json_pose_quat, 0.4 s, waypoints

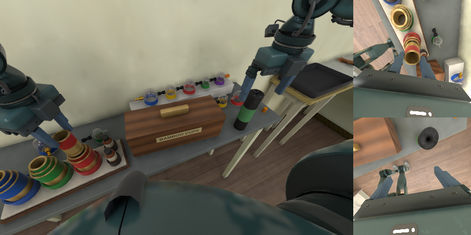R 348 -339 252, 0 0 -100, -2 -100 0, 110. L 388 215 199, 0 0 -100, 92 -40 0, 42. Base. Camera 106 -21 493, 65 -18 -74, -26 -96 0
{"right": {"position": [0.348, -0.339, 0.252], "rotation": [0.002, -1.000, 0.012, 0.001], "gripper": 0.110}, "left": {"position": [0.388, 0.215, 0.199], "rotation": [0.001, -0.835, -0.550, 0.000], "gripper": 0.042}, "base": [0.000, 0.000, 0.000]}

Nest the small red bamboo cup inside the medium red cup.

{"right": {"rotation": [0.001, -1.000, 0.011, 0.001]}, "left": {"position": [0.389, 0.216, 0.151], "gripper": 0.036}}
